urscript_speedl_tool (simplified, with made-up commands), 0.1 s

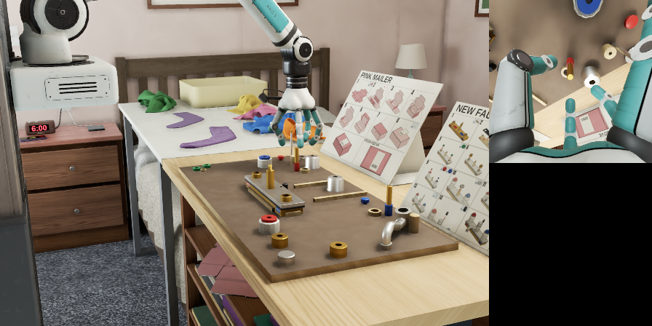R 140 349 1544, 0 100 0, 95 0 30, 69, tips 0 -43 146, 113 -37 129, 25 35 146, -25 34 146, -112 -36 129. Base. Camera 457, -1 26 97, 100 2 0

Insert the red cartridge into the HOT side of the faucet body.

speedl(in_tool([0.007, -0.002, 0.046, 0.00, 0.00, 0.00]), a=5)
rq_move(145)
set_thumb([0.000, 0.010, 0.002])
set_index([0.000, 0.000, 0.000])
set_middle([0.000, 0.000, 0.000])
set_ring([0.009, -0.010, 0.000])
set_little([0.000, 0.000, 0.000])
set_base([0.000, 0.000, 0.00])
